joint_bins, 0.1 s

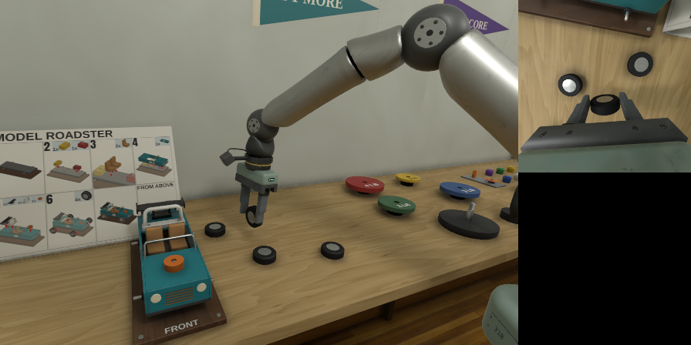R joints 32 43 6 82 2 52 -74, 589 -273 920, 9 7 -99, 70 -71 1, 54. Torso joints 516. Base. Camera 504 402 1250, 10 -95 -31, -99 -11 3

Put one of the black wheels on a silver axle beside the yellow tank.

118 125 126 126 126 125 140 102 128 128 128 128
